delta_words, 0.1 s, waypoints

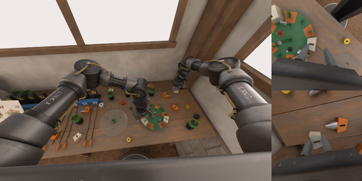R 362 629 537, 0 100 1, -99 0 -15, 31. L 46 611 247, 9 98 -16, -86 0 -51, 50. Base. Head -3 50. Camera 1525, 0 77 64, 100 0 0

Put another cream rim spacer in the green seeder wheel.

R left 69 up 31 near 84 ccw 13 close 31 L left 118 up 7 near 24 tipaway 3 cw 18 tipleft 1 B501500500 E500500
